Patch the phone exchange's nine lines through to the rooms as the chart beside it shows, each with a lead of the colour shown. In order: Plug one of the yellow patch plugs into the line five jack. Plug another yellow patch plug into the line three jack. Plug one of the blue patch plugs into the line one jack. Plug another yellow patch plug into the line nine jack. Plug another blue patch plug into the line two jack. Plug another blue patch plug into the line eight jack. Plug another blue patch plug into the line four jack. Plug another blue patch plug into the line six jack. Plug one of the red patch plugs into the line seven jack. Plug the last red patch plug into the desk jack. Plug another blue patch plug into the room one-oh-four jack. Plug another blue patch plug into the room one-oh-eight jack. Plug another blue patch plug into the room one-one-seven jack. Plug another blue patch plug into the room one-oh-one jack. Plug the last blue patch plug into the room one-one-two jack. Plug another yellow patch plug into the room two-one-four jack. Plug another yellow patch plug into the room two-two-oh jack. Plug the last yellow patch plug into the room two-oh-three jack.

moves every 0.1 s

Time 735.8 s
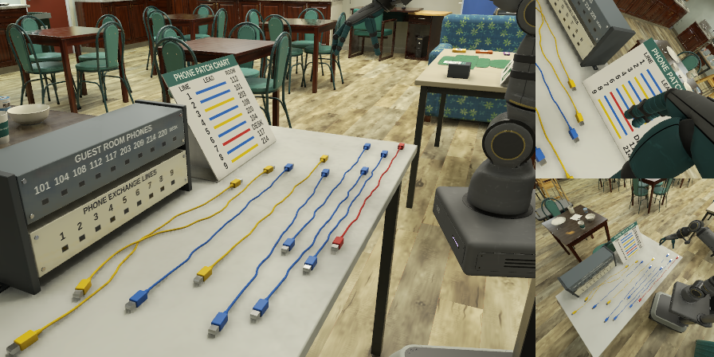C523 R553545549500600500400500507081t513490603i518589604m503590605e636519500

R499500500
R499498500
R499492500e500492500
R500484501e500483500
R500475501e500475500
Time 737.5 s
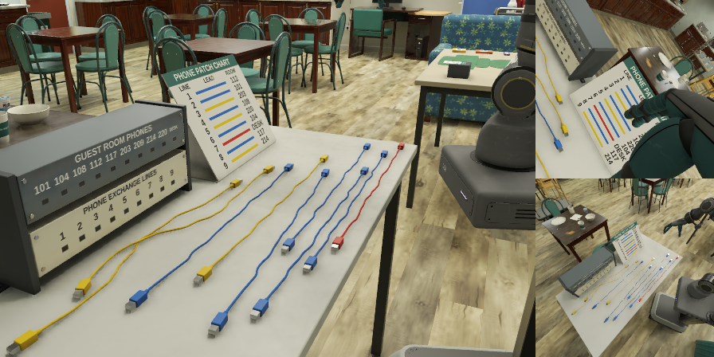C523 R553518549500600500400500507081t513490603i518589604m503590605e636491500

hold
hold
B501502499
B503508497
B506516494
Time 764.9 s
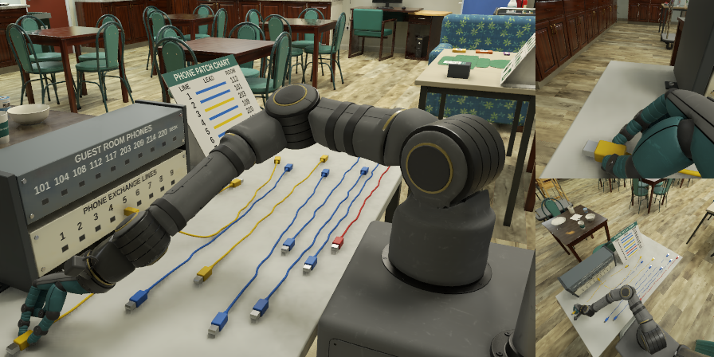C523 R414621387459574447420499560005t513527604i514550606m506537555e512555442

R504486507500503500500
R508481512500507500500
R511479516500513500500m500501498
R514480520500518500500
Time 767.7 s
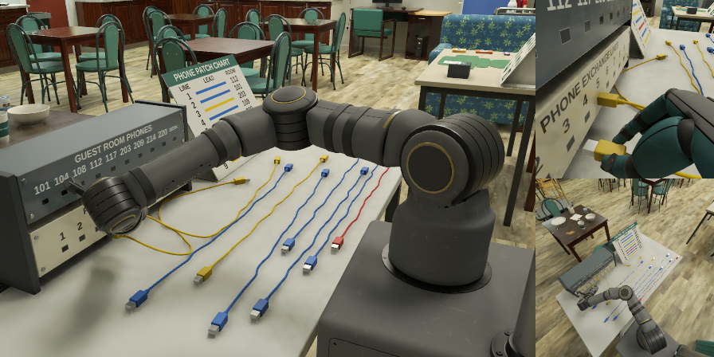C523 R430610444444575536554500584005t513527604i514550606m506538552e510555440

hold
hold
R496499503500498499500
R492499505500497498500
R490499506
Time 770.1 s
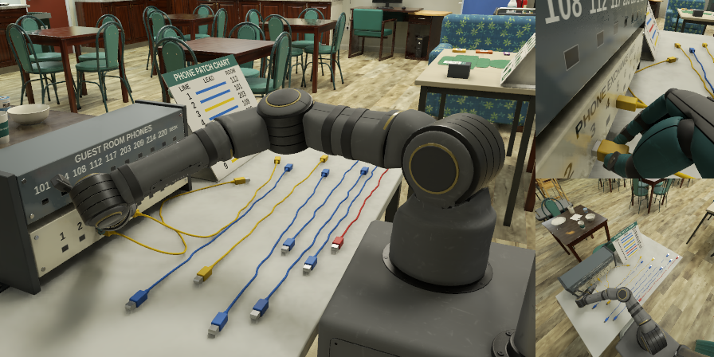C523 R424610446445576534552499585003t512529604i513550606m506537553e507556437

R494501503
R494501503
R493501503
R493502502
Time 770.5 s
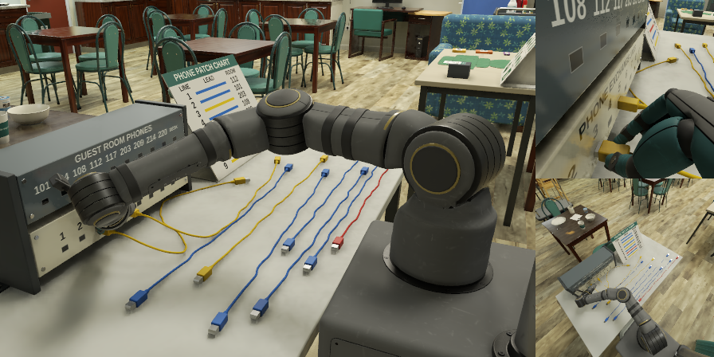C523 R424610447445576534552499585002t511529604i513551606m506537553e507556436

R493502502
R492502503
hold
hold
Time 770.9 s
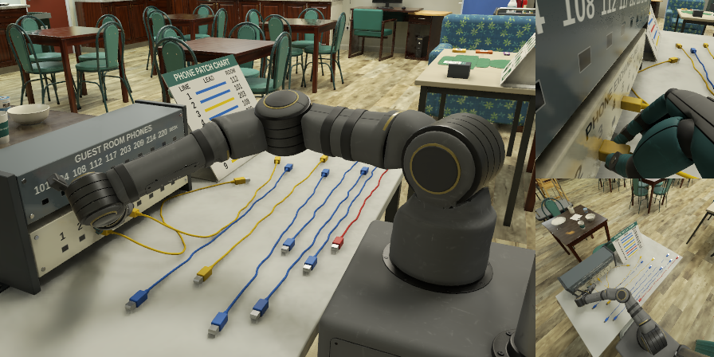C523 R423610447445576534552499585002t511530603i513551606m506537553e506556435

R495502502
hold
Rt508528486m500501499
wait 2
R499499503t504515495i503482493
R502497503t499500500i500499500m500499501
R502495504t500499500i500501500
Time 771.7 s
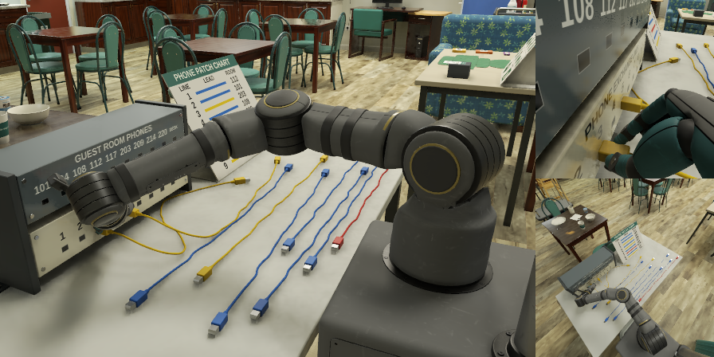C523 R423610447445576534552499586004t511528604i513552606m506538552e507556436

R502492503t500499500i500502500
R506485500t501500499
R510478497500499500500t502500499i500503500
R517477494500494500500t502495500i500506500m500499502
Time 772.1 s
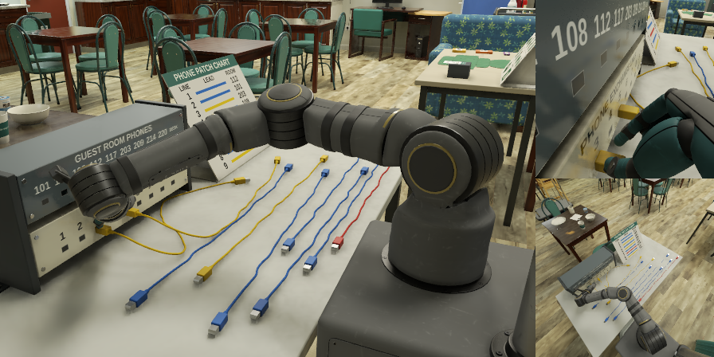C523 R424606447444576534552499586007t511526603i513554606m506537553e508553438

R523481492500488500500m500499506e527484527
R526488492500482500500t501496501i500503499
R524493492500479500500i500500499m500500505
R522496491500477500500m499501504
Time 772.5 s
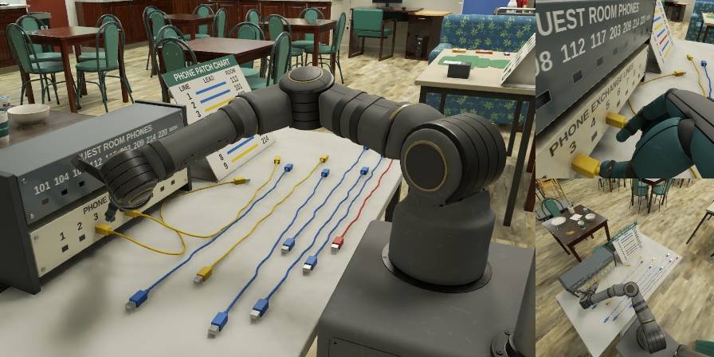C523 R431601444439576524536499593014t512521604i513558605m506536559e517548447

R520497490500477500500m499500502
R519498490500477500500m500500502
R519499489499477500500m500500501
R518499488499477500500e535492516
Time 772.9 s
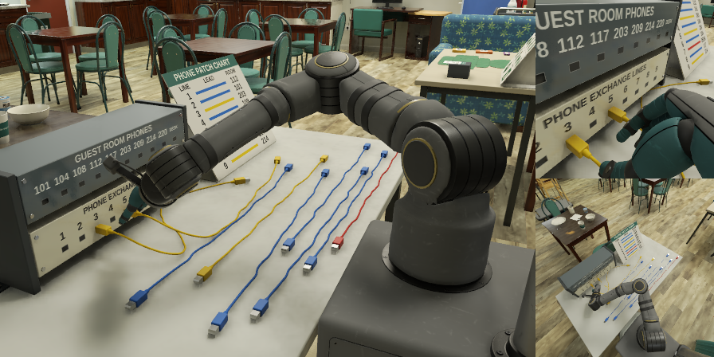C523 R438600440435575508511499599014t512521604i513558605m505536562e529543453

R517500487499477500500e535494515
R516500487500477500500t501500500
R515501486500477501500
R514502486500477501500
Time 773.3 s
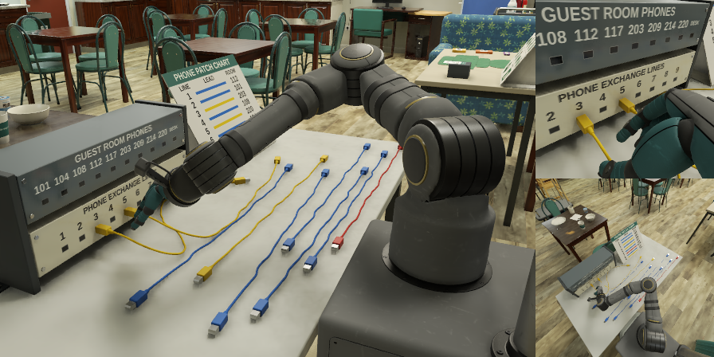C523 R443600435435575490485499599014t513521604i513558605m505536562e540541458

R514502485499477500500
R513502485499477500500e531497506
R513503484499477500500
R512505485499476501500
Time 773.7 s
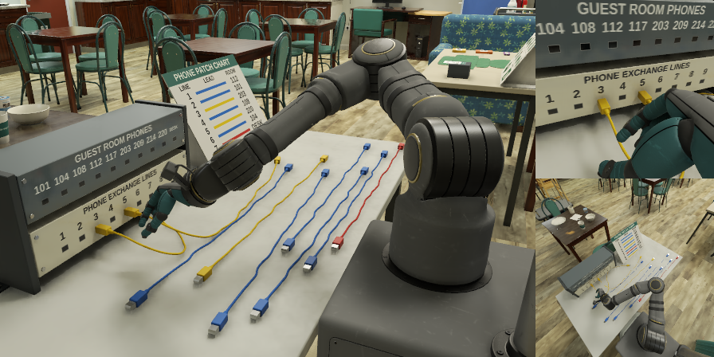C523 R448601430439575473460500591014t513521604i513558605m505536562e549540460

R512506486500476501500
R511509487500477500500
R510512488500477500500
R507515490499477500500
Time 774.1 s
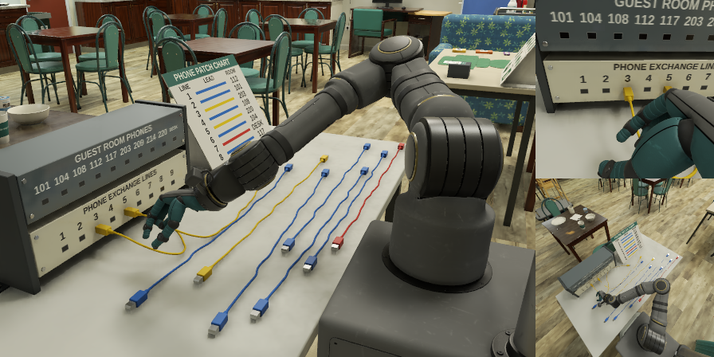C523 R452604424448575459437499578014t513521604i513558605m505536562e556539460

R505518493499477500500
R503518496499479500500
R501516499500482500500
R500512500500486500500
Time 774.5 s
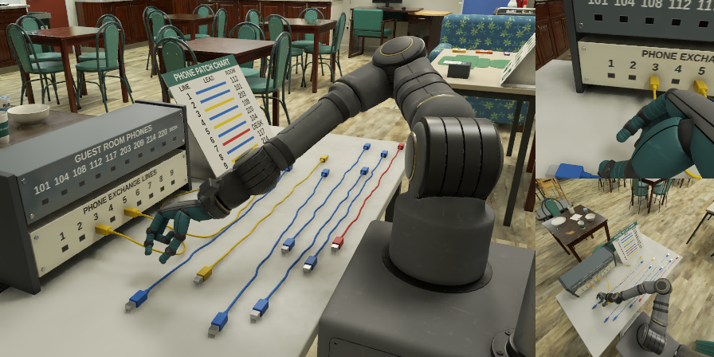C523 R453610422460574447420500560014t513521604i513558605m505536562e558539460

R500509501500490500500
hold
hold
hold
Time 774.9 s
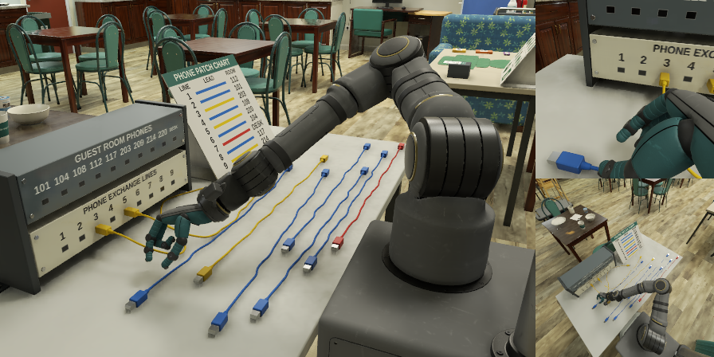C523 R454612422464574443415500553014t513521604i513558605m505536562e557539460

R499500500
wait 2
R497503494
R494506488e492513503
R490509480e485520503
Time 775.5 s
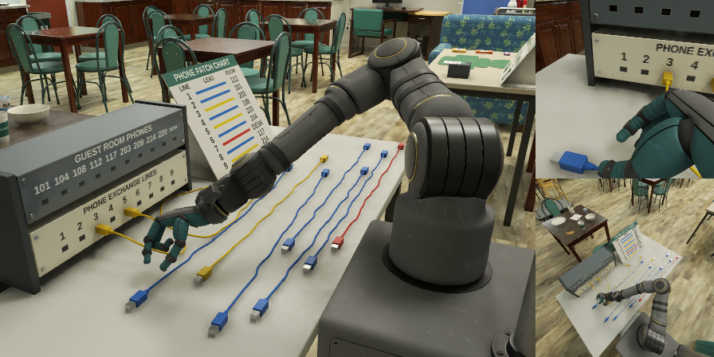C523 R453613421464574443415500553014t513521604i513558605m505536562e555540461

R487512476
R487515475
R489517479
R493517487
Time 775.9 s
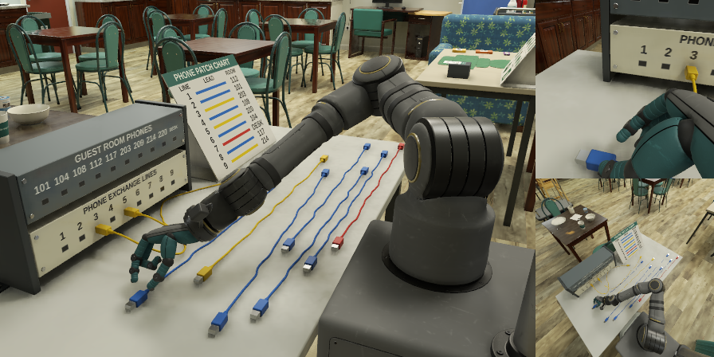C523 R449617413465574443415500553014t513521604i513558605m505536562e549548461

R497514493499501500500
R499509497
hold
R500502500500500500500
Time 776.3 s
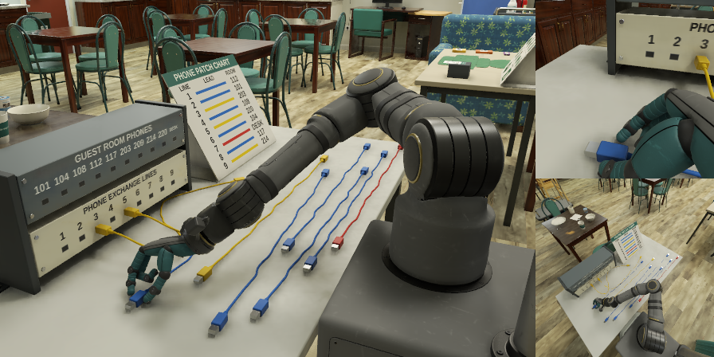C523 R448621411464574443415500553014t513521604i513558605m505536562e548553462

hold
hold
hold
Rt500505500i500496500
hold
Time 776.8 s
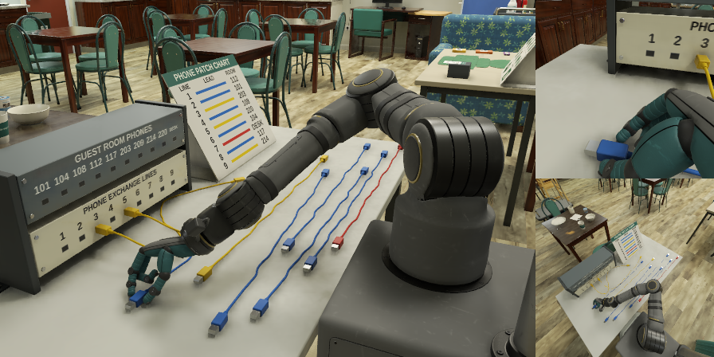C523 R448621411464574443415500553011t513523604i513556605m505536562e548553462

Ri500496500
Rt500504500i500496500
Rt500504500i500496500
Rt500504500i500496500
Rt500503499i500497499
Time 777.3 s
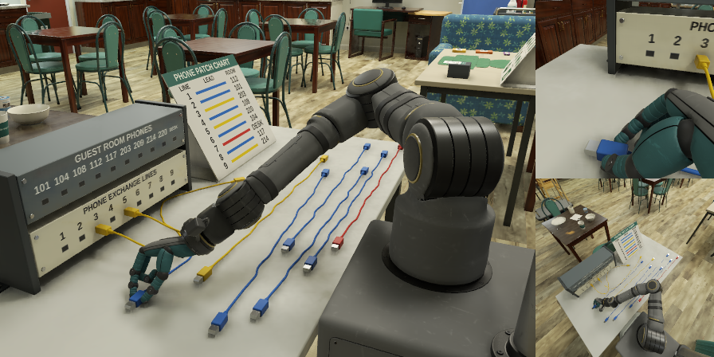C523 R448621411464574443415500553006t513527605i513553606m505536562e548553462

Rt500507498i501493498m500500498
Rt501509497i502491497m500500497
hold
Rt500510497i501490497m500500497
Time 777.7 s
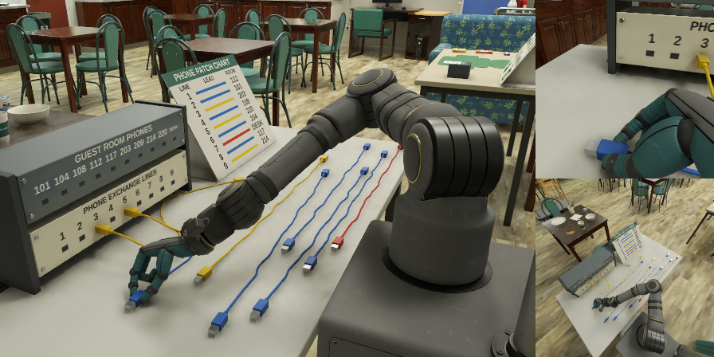C523 R448621411464574443415500553004t513528604i513552605m505537560e548553462

hold
Rt501510497m500500497
hold
hold
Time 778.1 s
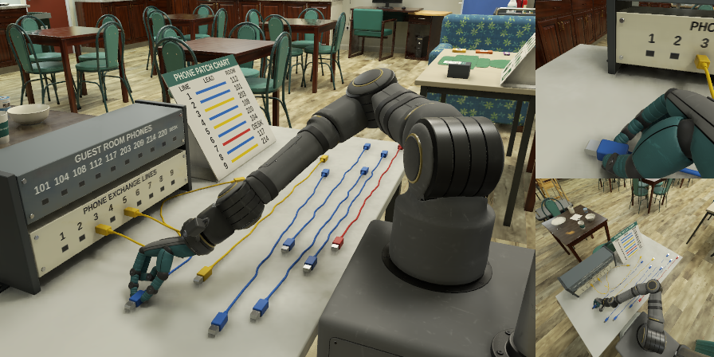C523 R448621411464574443415500553004t513528604i513552605m505537556e548553462

R501493504500501500500m500500498
R502487507500502500500
R503483508500507500500
R503483507500512500500m500501498
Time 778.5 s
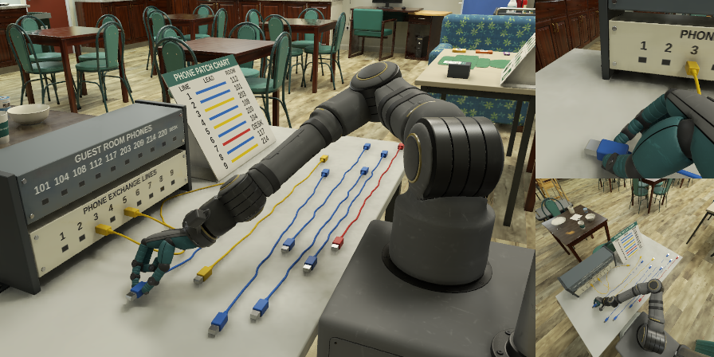C523 R448617413462574445418500557004t513528604i513552605m505537555e549550462

R501484506500517500500e505504501
R499485506500520500500
R496485506500522500500
R494485506500523500500
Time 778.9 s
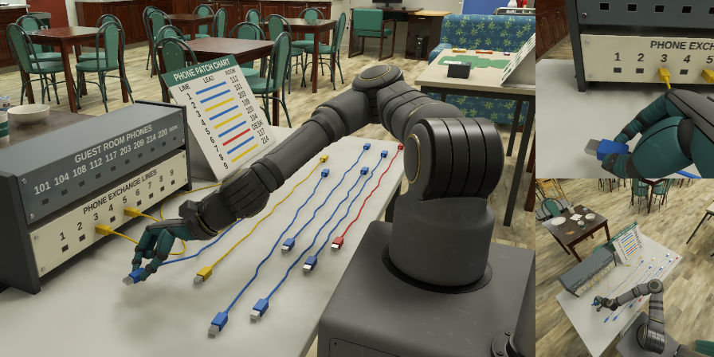C523 R448612415451574455433500574004t513528604i513552605m505538553e550551462

R492486506500524500500
R489487505500524500500e475509495
R487489504500524500500
R486491503500524500500
